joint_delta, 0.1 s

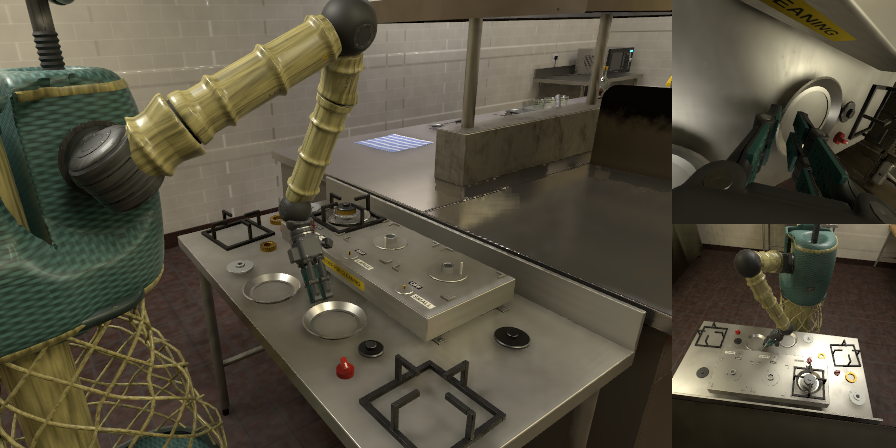R joints 122 18 17 132 -90 -59 105, 461 -306 860, -14 -56 -81, -21 -79 58, 19. Torso joints 707. Base. Camera -172 -1105 1475, 60 70 -38, 75 -66 -3

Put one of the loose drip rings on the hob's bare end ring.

R485499490495479510512500 B500500500
